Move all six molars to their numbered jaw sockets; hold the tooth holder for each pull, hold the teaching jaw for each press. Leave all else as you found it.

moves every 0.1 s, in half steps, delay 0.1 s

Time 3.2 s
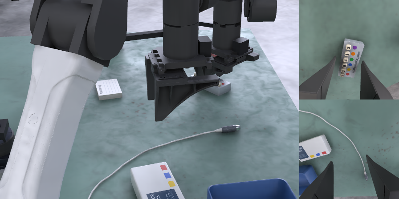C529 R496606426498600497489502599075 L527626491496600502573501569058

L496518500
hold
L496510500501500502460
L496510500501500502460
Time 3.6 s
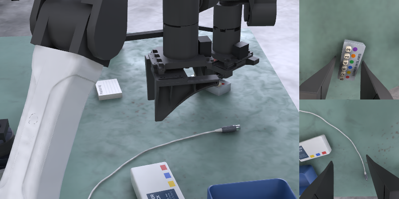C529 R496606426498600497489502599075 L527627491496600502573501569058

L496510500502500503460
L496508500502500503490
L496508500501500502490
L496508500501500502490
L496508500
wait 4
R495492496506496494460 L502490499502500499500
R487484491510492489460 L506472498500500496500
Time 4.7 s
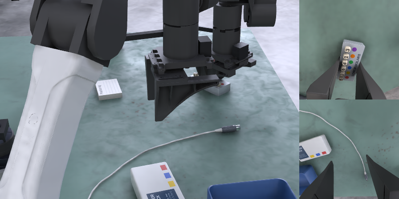C529 R496606426498600497489502599075 L527627491496600502573501569039

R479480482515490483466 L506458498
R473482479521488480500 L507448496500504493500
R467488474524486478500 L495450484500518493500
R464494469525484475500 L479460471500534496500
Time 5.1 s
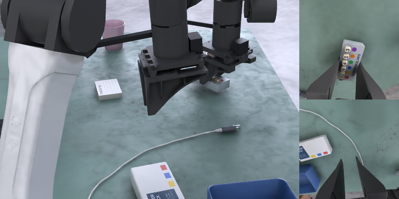C529 R493604424507600506484495599030 L526624490495600502573502568039

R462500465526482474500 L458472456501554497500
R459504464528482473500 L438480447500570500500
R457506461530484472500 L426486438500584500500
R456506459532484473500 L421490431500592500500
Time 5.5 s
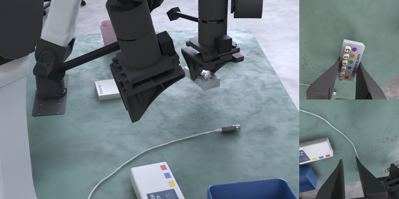C529 R486603418521594526472480594030 L519619482498600502591501541039

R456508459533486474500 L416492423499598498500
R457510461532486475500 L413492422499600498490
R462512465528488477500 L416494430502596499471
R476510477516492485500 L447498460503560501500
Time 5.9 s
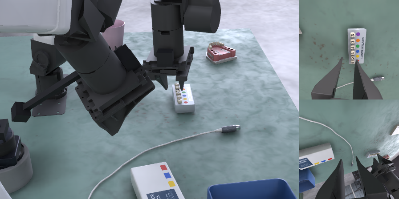C529 R477604410533581549459465584030 L504618467499600502597501476029

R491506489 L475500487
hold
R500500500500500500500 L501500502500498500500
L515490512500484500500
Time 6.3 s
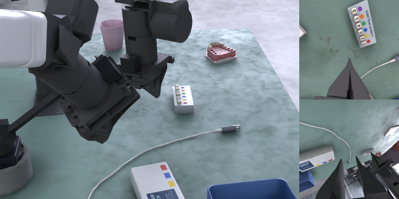C529 R474605408535575556454462580030 L498618461500600502588501452000

L528478522501466502540
L547478537503448501540
L557488545503436501540
L555504546503436501530
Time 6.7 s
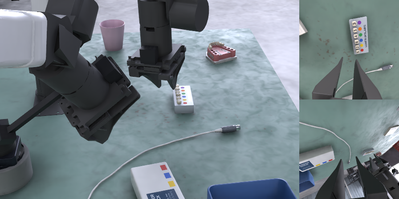C529 R474605408535575556454462580030 L504615466499600503597502475039

L549516540502444499500
L533516526500466500500
L520510513500484500500
hold
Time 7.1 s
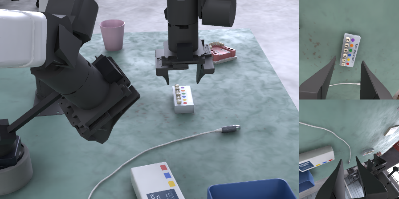C529 R474605408535575556454462580030 L511617473497600503600502506058

hold
L501506502497498499500
L496514505497500499500
L493528507497500502500
L491538508498500504500
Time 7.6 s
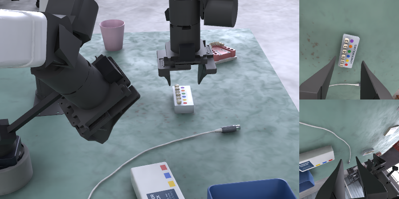C529 R474605408535575556454462580030 L511618473498600502600502507058

L494542506
L498542504
L497536502
L497528502
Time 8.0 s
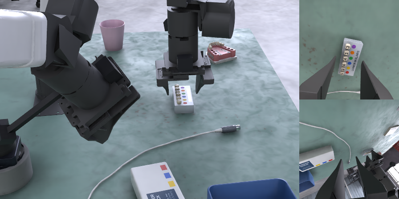C529 R474605408535575556454462580030 L510624474497600501600503507058

L497520502
hold
L497508502
L497506502499500503460
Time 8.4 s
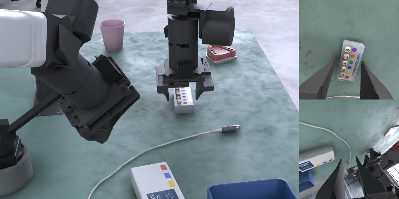C529 R474605408535575556454462580030 L510627474497600501600503507058

L497508502499500503460
L497508502499500503460
L497506502499500503460
hold
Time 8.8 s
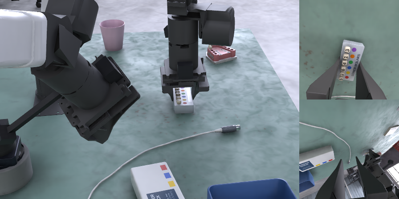C529 R474605408535575556454462580030 L510627474497600501600503507039

hold
R499490498502500499500 L500490500500500500500
R495484496505498497500 L504474500499500498500
R494484494507498496500 L506458498498500497500
R493494493506498494500 L504450495497502495500
R490506488506498494500 L490454485500516496500
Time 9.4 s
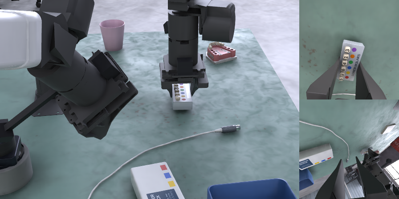C529 R474602407536572559453460578030 L510624474495600501600504507039

R487510487507496493500 L471466476501536497500
R488510489510496494500 L452476457499558498500
R489508490510496494500 L436484451500572500500
R489510490510498494500 L425488445500582500500
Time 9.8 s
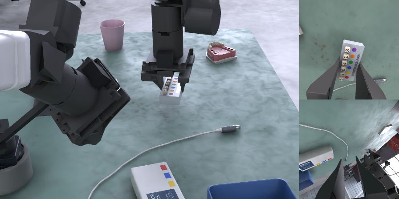C529 R472604405537568563450457575030 L503619468497600502598503480039

R489510490510498494500 L422492443501588502500
R489514490510498496500 L427494444502584499500
R492516491510498496500 L434498447502578499500
R494520494 L446506456502564499500
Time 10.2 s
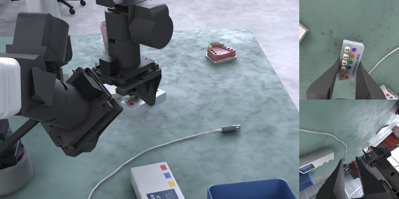C529 R469606403538563568447454571030 L490618456498600502571503430039

R495520496505500497500 L460514466501550497500
R496514498 L479522482502530499500
R499508498 L492524495
R500504500502500499500 L499518498
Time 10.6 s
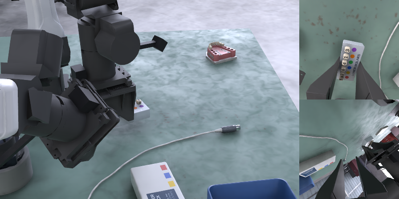C529 R469609402538560570446453570030 L483621450498600503548504412039

hold
R500502500
hold
L501504502
L502514503502500499500
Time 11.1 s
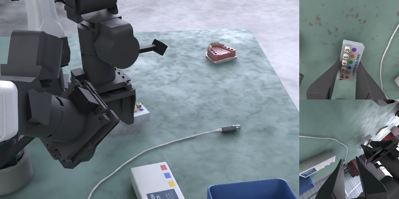C529 R469609402538560570446453570030 L482623450498600503548504412039

L500524504502498499500
L500528504
L502526503
L503520501501500497500
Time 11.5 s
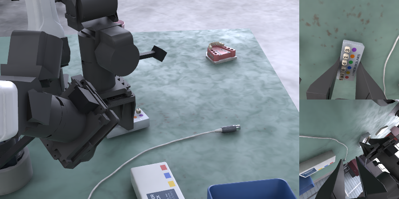C529 R469609402538560570446453570030 L482627450498600503548504413039

L503518501501500497515
L506510498500498496500
L505494497498498497500
L506482494
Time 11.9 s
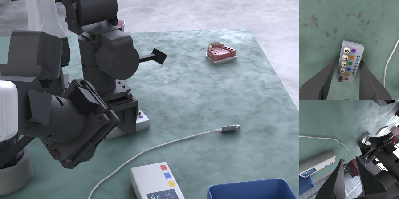C529 R469609402538560570446453570030 L482628450499600503549503413054

L506470494
L507454493
L507446496497498495521
L510454505498490497500
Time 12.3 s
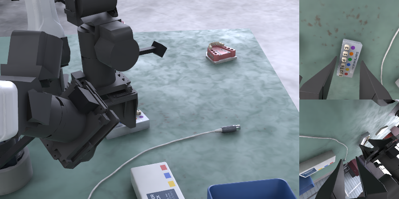C529 R469609402538560570446453570030 L483623450499600503549503413056

L516468518499476498500
L522480531499462498500
L529484539499452498500
L534488547499444498500
